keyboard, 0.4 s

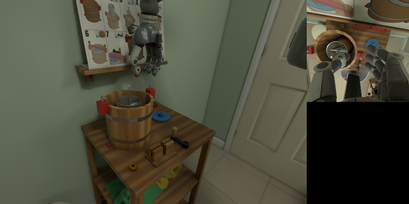R -32 149 636, -7 99 14, 67 -5 74, 47, tips 0 -36 176, 30 34 178, 0 34 178, -30 34 178. Base. Camera 438, 2 42 91, 100 -5 0

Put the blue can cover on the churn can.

> d35 f28 w30 k10 e30 j7
